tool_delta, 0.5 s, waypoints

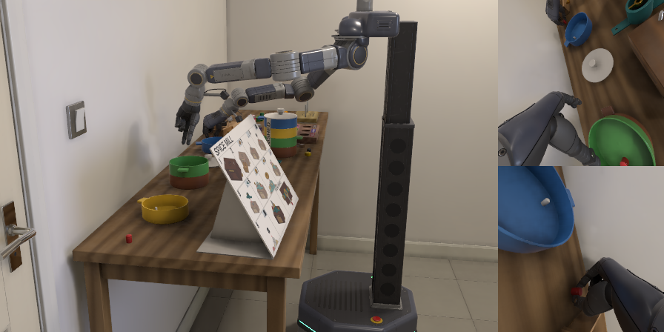R -177 580 2414, -16 89 44, -94 0 -34, 2, tips 15 33 124, 17 56 125, 6 43 71, -10 40 62, -21 39 56. L -219 455 1867, -21 91 -37, 20 -33 -92, 96, tips 15 12 123, 24 -105 125, 7 -106 125, -10 -40 66, -22 -39 59. Base. Camera 596, 0 28 96, 100 0 0

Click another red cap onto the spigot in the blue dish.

R498510431490500481498t501511497i502488496m500500495r500500496l500500496 L500500500t500500500i500498500m500500500r500500499l500500500
